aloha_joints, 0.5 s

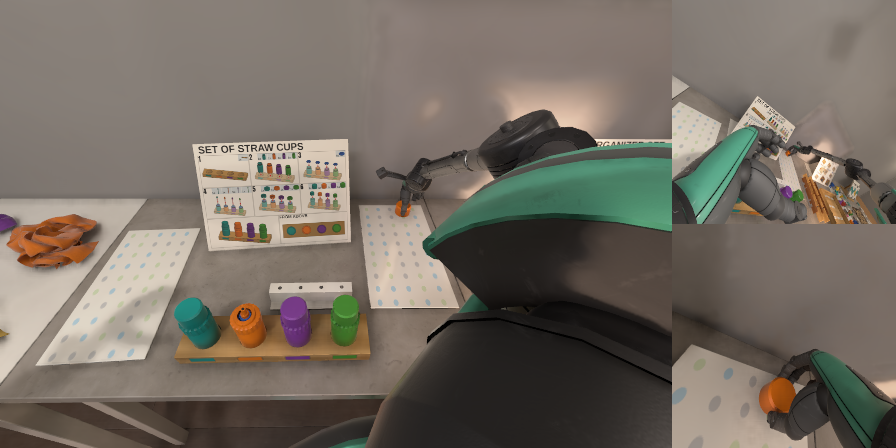R joints 74 71 -122 51 75 -24 67, 410 -721 33, 0 0 -100, 52 -85 0, 42, tips 16 18 124, 24 75 125, 5 74 125, -10 40 61, -21 40 55. L joints 41 50 -32 82 142 -77 9, 455 161 377, -60 -80 -6, -80 60 2, 82, tips 15 2 124, 21 -95 125, 4 -95 125, -12 -96 122, -27 -93 108. Torso joints 388. Base. Head -44 42. Camera 66 -58 613, 52 -52 -68, -70 -72 1
[0.724, 0.867, -0.566, 1.427, 2.486, -1.337, 0.165, 0.86, 0.015, 0.002, 0.124, 0.021, -0.095, 0.125, 0.004, -0.095, 0.125, -0.012, -0.096, 0.122, -0.027, -0.093, 0.108, 1.298, 1.234, -2.136, 0.888, 1.309, -0.420, 1.172, 0.43, 0.016, 0.018, 0.124, 0.024, 0.075, 0.125, 0.005, 0.074, 0.125, -0.010, 0.040, 0.061, -0.021, 0.040, 0.055, 0.388, 0.000, 0.000, 0.000, -0.773, 0.741]

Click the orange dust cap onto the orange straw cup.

[0.723, 0.868, -0.565, 1.429, 2.487, -1.336, 0.165, 0.85, 0.015, 0.002, 0.124, 0.021, -0.095, 0.125, 0.004, -0.096, 0.125, -0.012, -0.095, 0.122, -0.028, -0.097, 0.106, 1.380, 1.315, -2.124, 1.018, 1.192, -0.482, 1.210, 0.28, 0.018, 0.053, 0.113, 0.022, 0.056, 0.121, 0.005, 0.055, 0.119, -0.010, 0.041, 0.057, -0.021, 0.041, 0.051, 0.388, 0.000, 0.000, 0.000, -0.771, 0.741]
